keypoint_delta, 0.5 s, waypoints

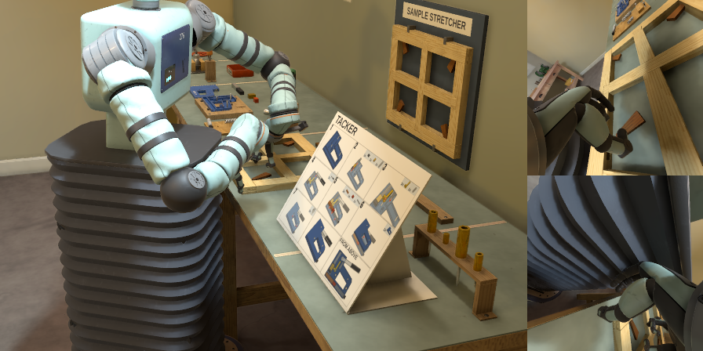R -80 643 1507, 22 95 24, -82 4 58, 38, tips 13 14 105, 18 65 105, 3 65 105. L -6 658 1699, 0 100 0, 71 0 -70, 23, tips 14 -14 90, 14 -63 92, 5 -37 62. Base. Camera 693, 0 37 93, 100 0 0

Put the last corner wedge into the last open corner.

R500500500503499497496499502t500499500i500500500m500500500 L500509500497501503503501497t500498500i500504499m500501500 B500500500
